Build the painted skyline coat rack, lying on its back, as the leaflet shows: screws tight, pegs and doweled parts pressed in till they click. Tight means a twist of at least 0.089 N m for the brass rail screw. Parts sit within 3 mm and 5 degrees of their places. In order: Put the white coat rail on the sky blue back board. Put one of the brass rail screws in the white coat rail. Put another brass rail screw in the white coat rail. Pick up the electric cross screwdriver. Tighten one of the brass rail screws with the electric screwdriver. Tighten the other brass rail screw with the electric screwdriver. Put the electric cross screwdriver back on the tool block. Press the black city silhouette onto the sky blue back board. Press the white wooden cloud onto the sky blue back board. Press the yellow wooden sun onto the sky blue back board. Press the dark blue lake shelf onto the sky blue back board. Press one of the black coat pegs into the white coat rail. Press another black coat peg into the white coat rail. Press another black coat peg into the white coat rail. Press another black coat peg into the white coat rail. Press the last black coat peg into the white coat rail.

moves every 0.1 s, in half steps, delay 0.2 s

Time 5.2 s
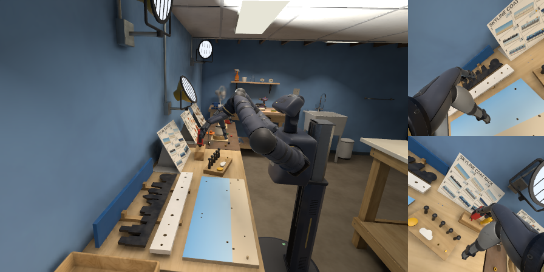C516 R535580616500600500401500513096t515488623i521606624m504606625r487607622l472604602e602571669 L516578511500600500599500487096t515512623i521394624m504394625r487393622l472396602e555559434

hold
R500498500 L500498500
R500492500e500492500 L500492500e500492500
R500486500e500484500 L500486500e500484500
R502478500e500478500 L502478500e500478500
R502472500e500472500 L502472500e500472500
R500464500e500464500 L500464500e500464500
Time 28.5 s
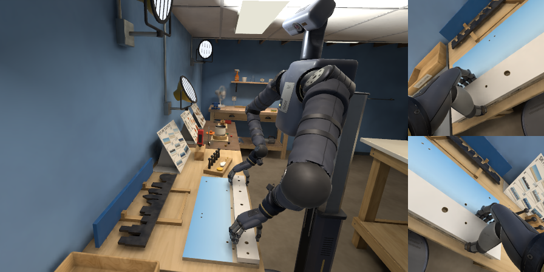C516 R555649522500600500400500509067t515505625i520587625m504587625r487587621l473584609e579555586 L545650417500600500600500491067t515494624i521412625m504411625r487411622l472415609e555557349

R500502500 L500502500
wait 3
Rt500515500i500492500m500495500r500498500 Lt502484499i500508500m500505500r500503500
Rt501500500i500499500m500499500r500499500 Lt500501500i500501500m500501500r500501500
Rt500499500i500502500m500501500r500502500l500502500 Lt500501500i500498500m500498500r500498500l500498500
R500498500t500498500i500503500m500503500r500503500l500503500 L500498500t500502500i500497500m500497500r500497500l500497500
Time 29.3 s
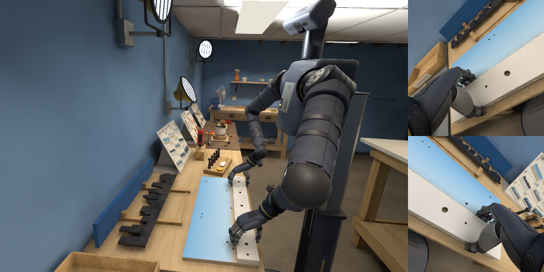C516 R555650522500600500400500509069t515504625i521587625m504587626r487588621l473584609e578556586 L545650417500600500600500491069t515495624i521412625m504411625r487411621l472415609e555557349

R502484500t500497500i500504500m500504500r500504500l500504500 L502484500t500502500i500496500m500496500r500495500
R500468500t500494500i500507500m500508500r500508500l500509498 L500468500t500508500i500493500m500493500r500492500l500491497
R500452500t500496500m500506500r500506500l500510497 L500454500t500507500i500495500m500495500r500495500l500491497
R500446500 L500446500t500504500m500498500r500498500e497474484
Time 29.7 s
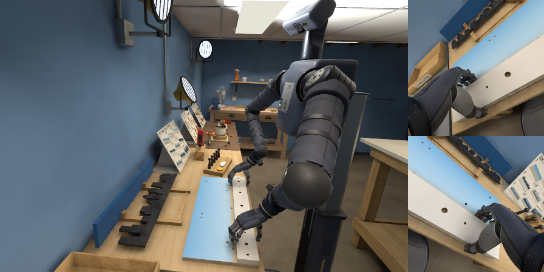C516 R555648522500600500400500509075t515501624i521591625m504591626r487591621l472588609e578555586 L545648417500600500600500491075t515498624i521408625m504408625r487407622l472412609e555557349

R500454500 L500454500
R500470500 L500470500t500499500
R500484500 L500484500
Lt500499500
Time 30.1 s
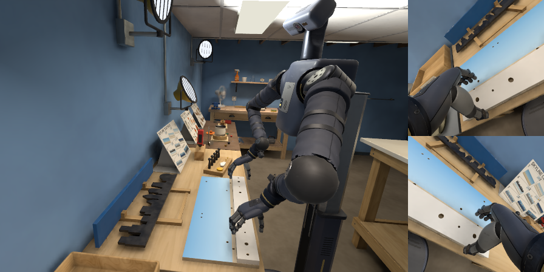C516 R555637522500600500400500509084t515497624i521596625m504596626r487596621l472597606e580549590 L545637417500600500600500491085t515504624i521404625m504404625r487403622l472403606e555551345

hold
L500500500
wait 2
Rm500499500
Rt500498500i499503500m500486498r500493500l500499501
Rt500495499i496507499m501460481r501467492l501483504
Rt500492499i495508499m502453463r502448469l506453495
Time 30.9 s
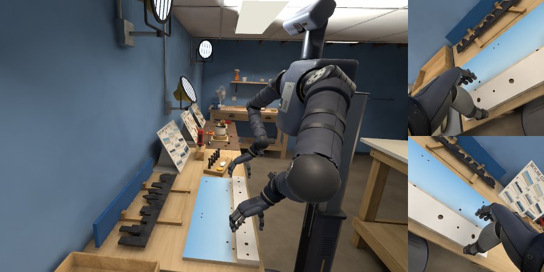C516 R555637522500600500400500509083t515497624i521596625m504595626r487596621l472597606e581549590 L545637417500600500600500491084t515503624i521404625m504404625r487403622l472403606e555551345

Rt500492499i496506499m502467456r502455451l507443469
Ri498503499m502486471r502477456l505463451
Rr501495475
Rm500498493l499501482
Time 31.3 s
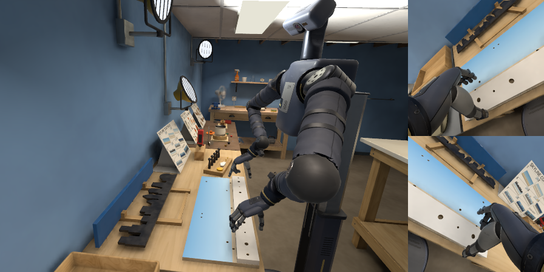C516 R555637522500600500400500509072t515489623i516605624m505548591r489545592l477551600e581549590 L545637417500600500600500491084t515503624i521404625m504404625r487403622l472403606e555551345

Rr500501497l500501496
Rr500500498l500500498
Rr500500499
hold
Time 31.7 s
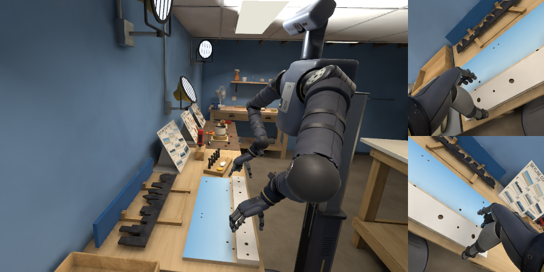C516 R555637522500600500400500509071t515488623i515603624m506543574r490540567l478539561e581549590 L545637417500600500600500491084t515503624i521404625m504404625r487403622l472403606e555551345

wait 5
R497500520502506500500t500510502i499495501 L480498499500504500500
R495500540502514498500t500516501i499488501e505480512 L456494497500506500500
R494500554502518498500t500516499i500488501e509472517 L432490495500510500500
R492502560502522498500t500511494i500493499 L412486496500514500500
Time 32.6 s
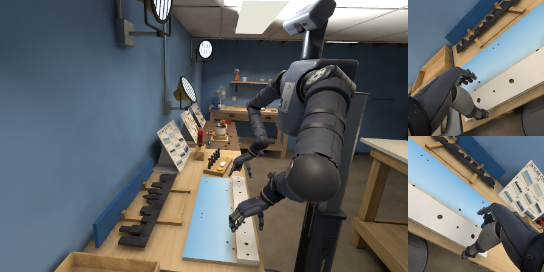C516 R554637525500600501401500512064t515492624i515599626m506543574r490540566l478539560e581547592 L542636417500600500599500489084t515503624i521404625m504404625r487403622l472403606e554549344

R492502564504524498500t500511487i500493490 L394484495500516500500e468454498
R494502564504522496500t501510484i500491485 L386484492500516500500e464454502
R492500564504522498500t501511488i501490483 L382484492500516500500e466458504
R492500564502524498500t502512494i502490490 L382482492500516500500e465462510
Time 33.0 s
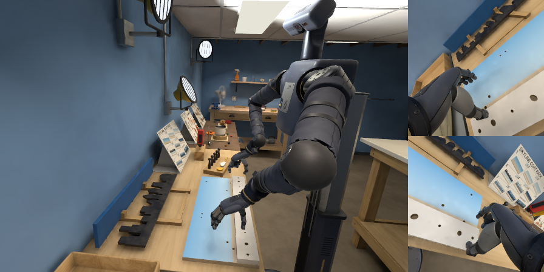C516 R553637538502600503404501529038t515511616i515585621m506543574r490540566l478539560e585541595 L522634416500600500598500479084t515503624i521404625m504404625r487403622l472403606e548539343

R494500564502524496500t501510498i502489496 L382482494500518500500e461462515
R492500564504522496500t501510499i501490499 L384482494500516502500e458466521
R492500562504522498500t500500499i500499499 L396484493500514502500
R494500562502522498500t500503498i501496498m500500498r500501498l501501498 L412486494500512500500
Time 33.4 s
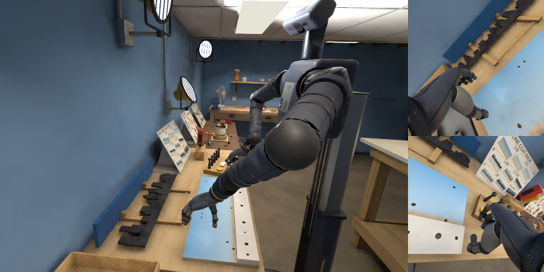C516 R551637552505600504411503545019t517524607i517572608m506543574r490540566l478539560e588535598 L496630414501600500594499467084t515503624i521404625m504404625r487403622l472403606e539531346

R494500562502522496500t500499500i501495500m500500501r500501500l501500500 L436490496500510500500
R492500564502524496500t500501501i500496501m500500501 L460492497500506502500
R494500564502524496500t500502501i500497501r500500501l500500501 L482496499
R494500564502522498500t500504499i500497499m500500499l500500499
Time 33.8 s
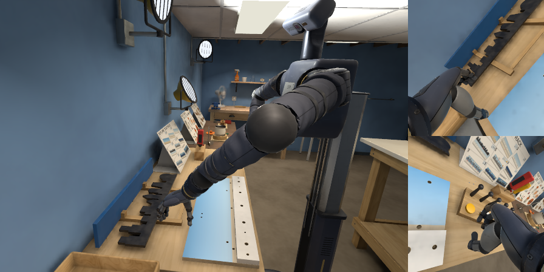C516 R550637566508600505420504559013t517527606i518566607m506543574r490541565l479539559e591530599 L479628413501600500591499459084t515503624i521404625m504404625r487403622l472403606e533527351

R492500564502522498500t501510496i502491496m500500497r500500497l500500498
R492502564502522496500t500500499i500499500m500501500r500499500l501500500
R492502566502522496500t501504499i501495499m500500499r500500499l500500499
R492502566502522496500t500496502i499504502m500500502r500500502l500500501
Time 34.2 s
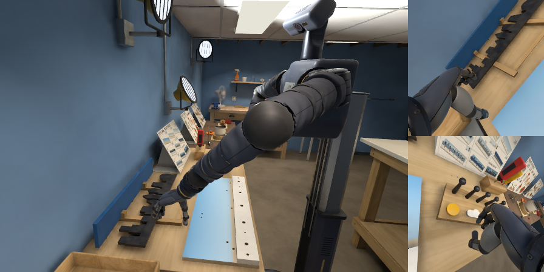C516 R548637578510599505430504571007t517531605i518563606m506543573r490541565l479539559e593528600 L478627413500600500591500458084t515503624i521404625m504404625r487403622l472403606e533527351

R493506566502522496500
R491508568502522496500 L500500500
R491508568500522496500
R492510564500520496500e486498499
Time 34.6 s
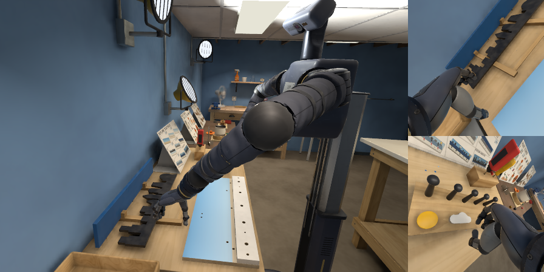C516 R547638592514599504443505582007t518531606i518563607m506543574r490540566l479539559e594526601 L478627413500600500591500459084t515503624i521404625m504404625r487403622l472403606e533527351

R493510550500516496500
R494506536500510498500
R499504520500506498500
R501502508
